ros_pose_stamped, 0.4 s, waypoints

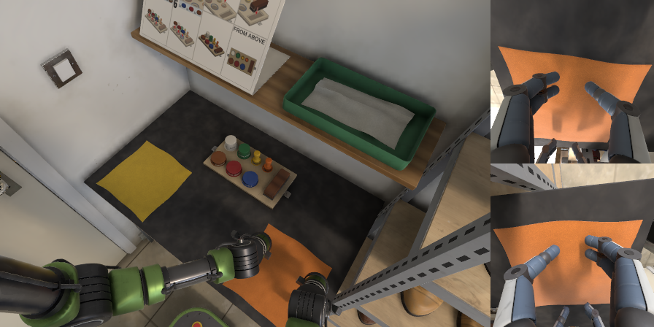R 423 -143 39, 0 0 -100, -100 -1 0, 37, tips 0 -28 145, 12 27 147, -12 27 147. L 427 37 39, 0 0 -100, 100 0 0, 38, tips 0 28 145, 12 -27 147, -12 -27 147. Base. Camera 210 -66 991, 43 30 -85, 59 -81 1
right_pose: {position: {x: 0.4231, y: -0.1430, z: 0.0387}, orientation: {x: 0.710, y: -0.705, z: -0.001, w: 0.000}}
right_gripper: {position: 0.0374}
right_thumb: {thumb_x: 0.0000, thumb_y: -0.0278, thumb_z: 0.1452}
right_index: {index_x: 0.0115, index_y: 0.0268, index_z: 0.1466}
right_middle: {middle_x: -0.0115, middle_y: 0.0266, middle_z: 0.1469}
left_pose: {position: {x: 0.4270, y: 0.0370, z: 0.0392}, orientation: {x: -0.707, y: -0.707, z: 0.001, w: 0.002}}
left_gripper: {position: 0.0379}
left_thumb: {thumb_x: 0.0000, thumb_y: 0.0279, thumb_z: 0.1454}
left_index: {index_x: 0.0115, index_y: -0.0271, index_z: 0.1467}
left_middle: {middle_x: -0.0115, middle_y: -0.0271, middle_z: 0.1469}
base: {forward: 0.0000, left: 0.0000, turn_left: 0.000}

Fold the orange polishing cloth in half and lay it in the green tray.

right_pose: {position: {x: 0.4255, y: -0.1423, z: 0.0169}, orientation: {x: 0.710, y: -0.705, z: -0.001, w: 0.000}}
right_thumb: {thumb_x: 0.0000, thumb_y: -0.0279, thumb_z: 0.1451}
right_index: {index_x: 0.0115, index_y: 0.0269, index_z: 0.1465}
right_middle: {middle_x: -0.0115, middle_y: 0.0267, middle_z: 0.1469}
left_pose: {position: {x: 0.4291, y: 0.0372, z: 0.0165}, orientation: {x: -0.707, y: -0.707, z: 0.001, w: 0.002}}
left_gripper: {position: 0.0376}
left_index: {index_x: 0.0115, index_y: -0.0266, index_z: 0.1466}
left_middle: {middle_x: -0.0115, middle_y: -0.0272, middle_z: 0.1469}
base: {forward: 0.0000, left: -0.0001, turn_left: 0.000}
